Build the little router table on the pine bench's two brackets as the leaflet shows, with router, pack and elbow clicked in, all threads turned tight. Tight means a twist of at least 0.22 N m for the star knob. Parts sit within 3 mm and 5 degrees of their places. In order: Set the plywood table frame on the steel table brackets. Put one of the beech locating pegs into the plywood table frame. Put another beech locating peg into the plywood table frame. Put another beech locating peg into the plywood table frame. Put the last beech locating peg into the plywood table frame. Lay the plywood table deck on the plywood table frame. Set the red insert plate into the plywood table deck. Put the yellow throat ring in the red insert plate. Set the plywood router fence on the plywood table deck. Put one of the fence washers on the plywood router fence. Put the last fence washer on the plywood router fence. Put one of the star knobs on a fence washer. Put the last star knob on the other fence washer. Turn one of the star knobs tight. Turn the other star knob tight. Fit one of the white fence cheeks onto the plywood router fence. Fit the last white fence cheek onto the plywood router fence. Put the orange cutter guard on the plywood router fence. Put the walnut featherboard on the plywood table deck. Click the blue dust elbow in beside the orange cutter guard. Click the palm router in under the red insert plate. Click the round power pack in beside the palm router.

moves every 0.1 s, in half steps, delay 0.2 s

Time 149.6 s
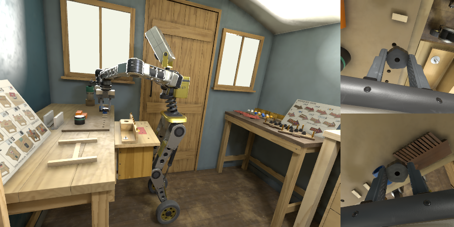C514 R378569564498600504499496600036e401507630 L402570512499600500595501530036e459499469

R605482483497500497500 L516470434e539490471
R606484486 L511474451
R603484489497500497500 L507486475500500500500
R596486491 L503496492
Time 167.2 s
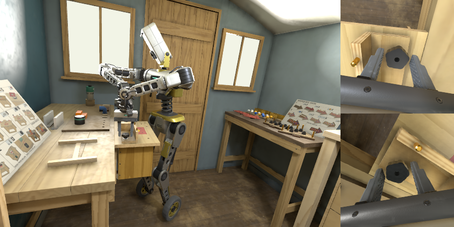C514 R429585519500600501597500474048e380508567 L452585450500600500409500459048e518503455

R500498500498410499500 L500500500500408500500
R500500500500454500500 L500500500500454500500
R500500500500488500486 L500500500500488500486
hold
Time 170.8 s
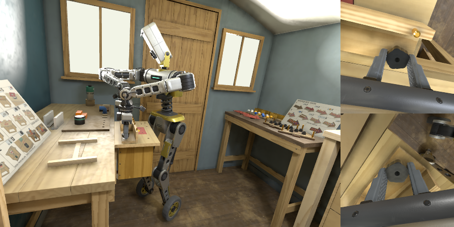C514 R429586519500600500543500590037e379517569 L451586450500600500523500403037e521510454

hold
R498500499500498500511 L500500500500500500511
hold
hold
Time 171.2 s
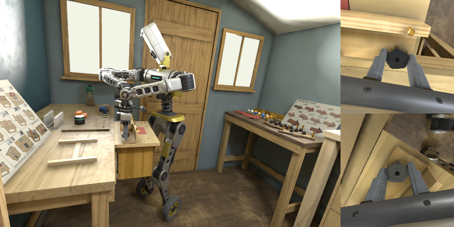C514 R429586519500600500545500589037e379517569 L451586450500600500522500402040e521510454

hold
R502500501500474500500 L500500500500474500500e496494501
R502500501500428500500e501488496 L500500500500428500500
R500500500500394500500 L500498500500394500500
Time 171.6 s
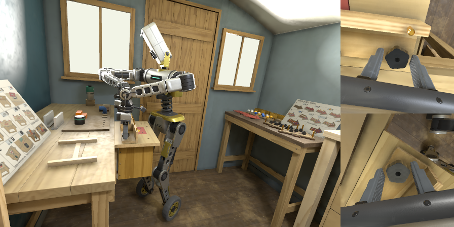C514 R428586519500600500542500591048e379517569 L452586450500600500524500403048e521510454

R500500500498384499500 L500498500500384500500
R500500500500384500500 L500500500500384500500e496494501
R500500500500384500500 L500500500500384500500
R500500500500382500500e501490498 L500500500500382500500
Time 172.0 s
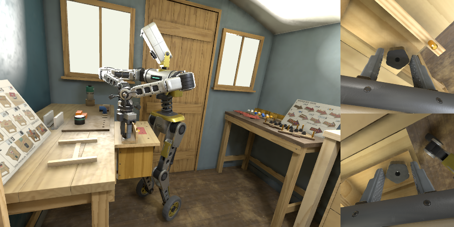C514 R428586519500600500458500591048e379515569 L452586450500600500589500455048e520509454

R500500500500382500500 L500502500500382500500
R501498498500384500500 L500500500500384500500e496494501
R500500500500384500500 L500500500500384500500
R500500500500382500500e501488498 L500500500500382500500e496494501
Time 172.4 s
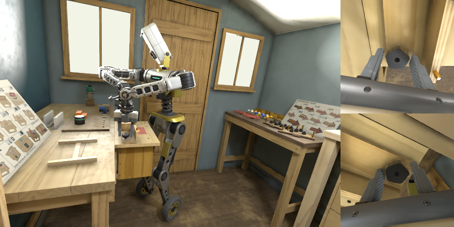C514 R429586519500600500407500537048e379514569 L451586450500600500596500530048e520508454

R500500500500382500500 L500500500500382500500
R500500500500384500500 L500498500500384500500e497490501
R500502500500384500500 L500500500500384500500
R500500500500382500500e501490498 L499500502500382500500
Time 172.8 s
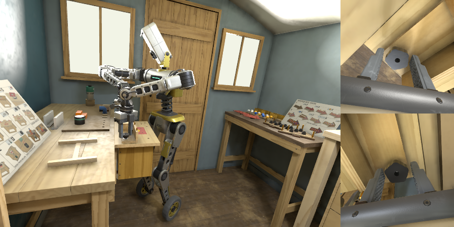C514 R429585519500600500412500453048e379512569 L451586450500600500539500592048e520507454

R500500500500382500500 L500500500500382500500
R500500500498384499500 L500500500500384500500e497492501
R500500500498384499500 L500500500500384500500
R500498500499384502500 L500500500500382500500
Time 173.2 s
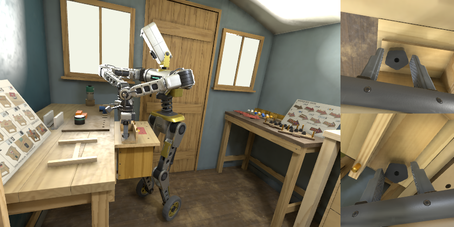C514 R429586519501600500479501402048e380511568 L451586450500600500455500589048e519506454

R500498500499382502500e503490497 L500500500502382501500e500496500
R500500500500382500500 L501500498500384500500
R500500500500384500500 L500500500500384500500e497492501
R500502500500384500500 L500500500500384500500
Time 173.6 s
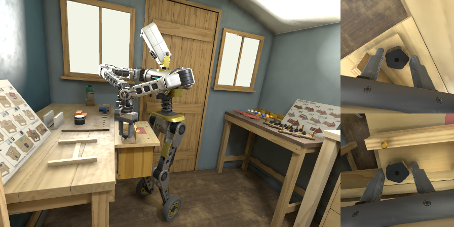C514 R428585519500600500562500421048e380510568 L451586450500600500403500523048e519505454

R500500500500382500500e501492498 L500500500500382500500e499490502
R500500500500382500500 L500500500500382500500
R500500500500384500500 L500500500500384500500
R500500500500410500500 L500500500500410500500e497494501
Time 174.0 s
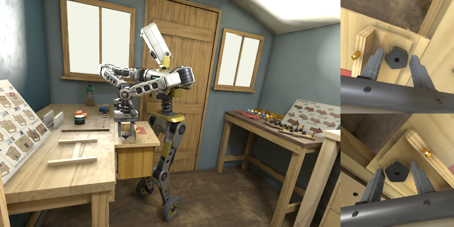C514 R428586519500600501600500496048e380509567 L452586450500600500420500440048e518503455

R500500500500454500500 L500500500500454500500
R500500500500488500486 L500500500500488500486
hold
L500500500
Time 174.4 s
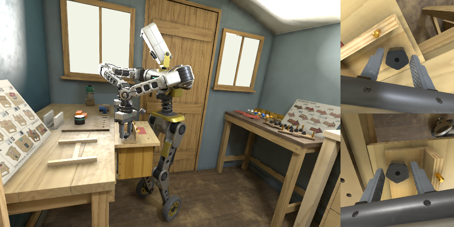C514 R428586519500600501588500547048e380509567 L451586450500600500461500408048e518503455

hold
R500500500500526500500 L500500500500526500500
R500500500500572500496e500496500 L500500500500572500496
R500500500500606500500 L500500500500606500500
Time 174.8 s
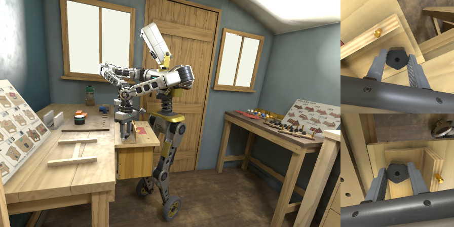C514 R429586519500600501592500540037e380509567 L451586450500600500454500411037e518503455

R500500500500616500500 L500500500500616500500e504504499
R500500500500616500500 L500500500500616500500
R500500500500616500500e499502502 L500500500500616500500e503504499
R500500500500618500500 L500500500500618500500
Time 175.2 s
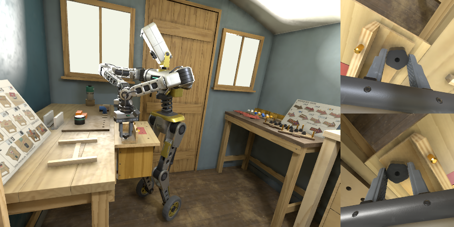C514 R429586519500600500596500471037e380509568 L452586450500600500407500463037e518504455

R500500500500618500500 L498500499500618500500e504504499
R500500500500618500500 L498500499500618500500
R500500500500616500500e499502502 L498500499502618501500e504504499
R500500500500616500500 L498500499502616501500
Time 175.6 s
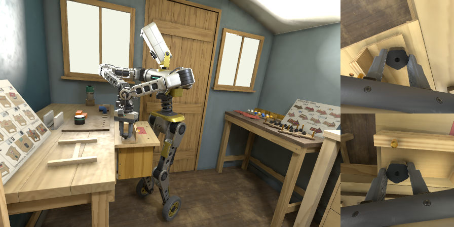C514 R429586519500600500529500404037e380511568 L452586450500600500417500556037e519506454

R500500500500618500500 L498500499500616500500
R500500500500618500500e499504502 L498500499500618500500e500500500
R500500500500616500500 L498500499502618501500
R500500500500616500500 L498500499502616501500
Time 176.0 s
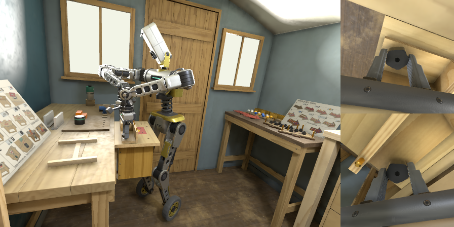C514 R429586519500600500455500411037e380512568 L452586450500600500479500598037e519507454

R500500500501618498500e499504502 L498500499502616501500e498506499
R500500500501618498500 L497500501502618501500
R500500500500618500500 L497500501502618501500
R500500500500618500500 L497500501502618501500e500502500
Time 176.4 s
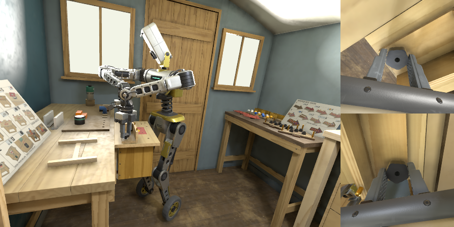C514 R429586519500600500403500477037e379513569 L452586450500600499561500579037e520508454

R500500500501618498500e500502500 L499500502501616498500
R500500500500616500500 L499500502501616498500
R500500500500616500500 L499500502501618498500
R500500500500618500500 L499500502501618498500e500504500
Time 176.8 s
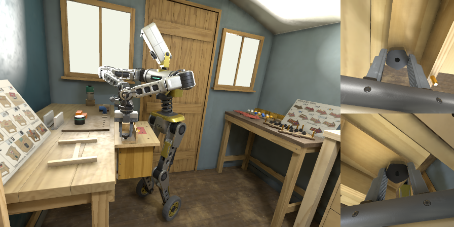C514 R429586519499600500420500559037e379514569 L452586450500600499600500505037e520508454

R500500500500618500500 L499500502501618498500
R500500500500616500500e500504500 L499500502501618498500
R500500500500616500500 L500500500501618498500
R500500500500592500500 L500500500501590498500e496498501
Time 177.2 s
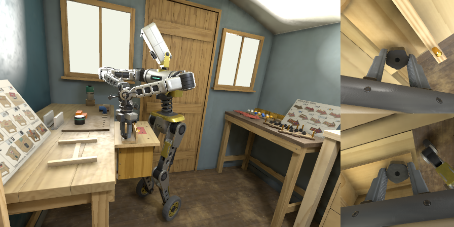C514 R429586519499600500493500600037e379516569 L452586450499600500568500426037e521510454

R500500500500546500500 L500500500501544498500
hold
hold
R500500500500500500511 L500500500500500500511
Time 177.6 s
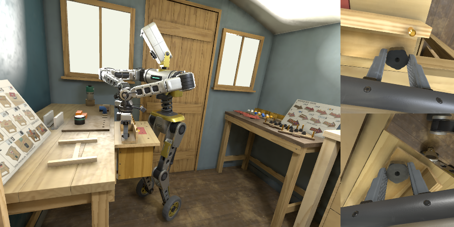C514 R429586519499600500544500590037e379517569 L451586450500600500522500402037e520510454

hold
hold
hold
R500500500500492500500 L500500500500492500500
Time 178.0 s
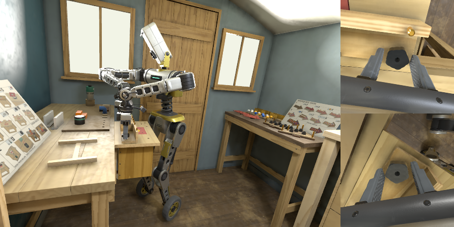C514 R429586519499600500544500590048e379517569 L451586450499600500522500402048e521510454

R500500500500452500500 L500500500500452500500
R500500500500408500500 L500500500500408500500
R500500500500388500500 L500500500501388498500e497492501
R500500500500384500500e501490498 L500500500501384498500
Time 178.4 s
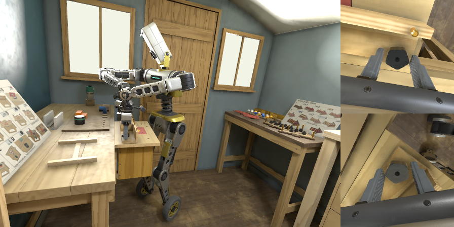C514 R429586519499600500511500599048e379516569 L451586450499600500554500416048e521510454

R500500500500382500500 L500498500500382500500
R500500500500382500500 L500500500500382500500
R500500500500384500500e501488498 L500500500500384500500
R500498500500384500500 L500500500498384499500
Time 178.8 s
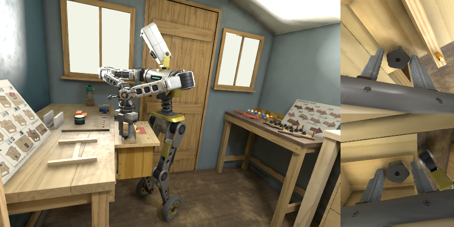C514 R429586519499600500439500580048e379515569 L451586450500600500597500476048e520509454

R500498500500382500500 L500500500500382500500e496494501
R500500500500382500500 L500502500500382500500
R500500500500384500500 L500500500500384500500
R500500500500384500500e501490498 L502500501500384500500e496494501
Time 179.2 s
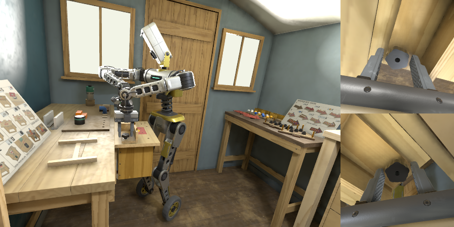C514 R429586519500600500400500505048e379513569 L451586450500600500581500559048e520508454

R500500500500382500500 L500500500500382500500
R500500500500382500500 L500498500500382500500
R500502500500384500500e501492496 L500500500500384500500e497494501
R500500500500384500500 L500500500500384500500
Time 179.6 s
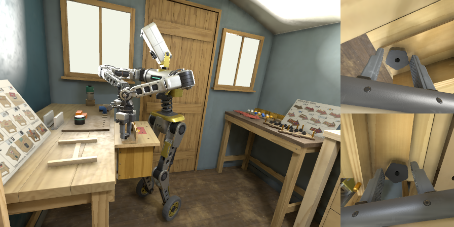C514 R429586519501600500432500427048e379512569 L451586450500600500507500600048e520507454

R500500500499384502500 L500500500500384500500e497492501
R500500500500382500500 L500500500500382500500
R500500500500382500500 L500500500500382500500e497492501
R500500500498384499500 L500500500500384500500
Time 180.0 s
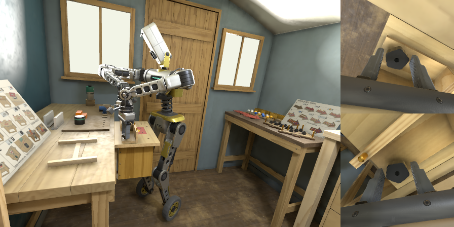C514 R429586519500600500511500401048e380510568 L452586450500600500429500570048e519506454

R500500500498384499500e503490497 L500500500500384500500
R500500500500382500500 L500500500500382500500
R500500500500382500500 L500500500499382502500e497490501
R500500500500384500500 L500500500499384502500
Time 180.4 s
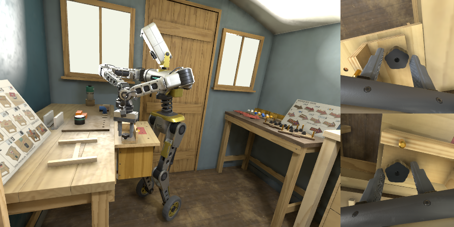C514 R429586519500600500583500445048e380509568 L452586450500600500400500491048e518505454

R498500499500384500500 L500498500500384500500
R500500500500390500500e501494498 L500500500500390500500e493492502
R500500500500430500500 L500500500500432500500
R500498500500474500486 L500500500500476500486
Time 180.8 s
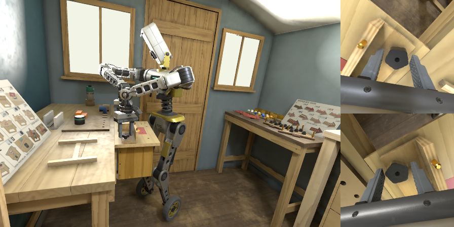C514 R428586519500600501596500527048e380508567 L452586450500600500443500418048e518503455

R500500500
hold
L500500500500500500500
R500500500500510500496 L500500500500508500500
